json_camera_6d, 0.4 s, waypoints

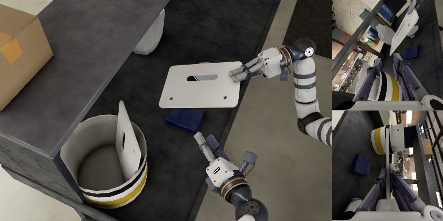R 228 -107 988, -92 39 4, -29 -61 -74, 6. L 101 82 808, -34 -60 73, 64 42 64, 30. Camera 962, 1 -57 -82
{"right": {"position": [0.228, -0.107, 0.988], "rotation": [0.261, 0.695, -0.670, -0.288, -0.607, -0.741], "gripper": 0.006}, "left": {"position": [0.101, 0.082, 0.808], "rotation": [0.689, -0.683, -0.241, 0.640, 0.419, 0.644], "gripper": 0.030}}

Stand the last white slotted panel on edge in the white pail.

{"right": {"position": [0.216, -0.082, 0.944], "rotation": [0.315, 0.687, -0.655, -0.268, -0.597, -0.756], "gripper": 0.000}, "left": {"position": [0.160, 0.060, 0.835], "rotation": [0.867, -0.484, -0.122, 0.411, 0.555, 0.723], "gripper": 0.030}}
